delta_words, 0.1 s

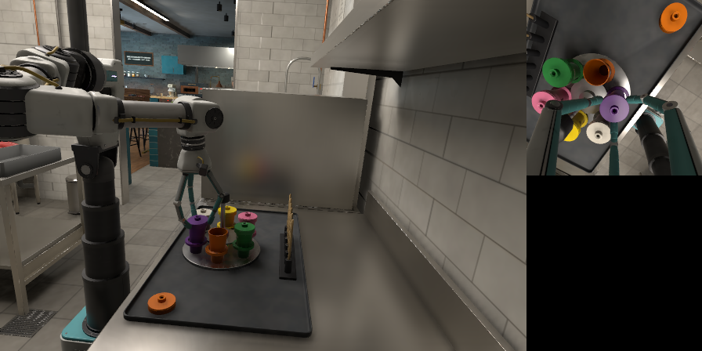R -155 355 795, 5 100 8, -100 4 6, 51, tips 0 -31 199, 27 16 199, -29 16 199. Base. Camera 462, 2 26 96, 100 -6 0

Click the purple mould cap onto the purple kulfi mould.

R down 4 tipnear 4 tipleft 3 close 15t500515497i480487493m520487493 B500500500
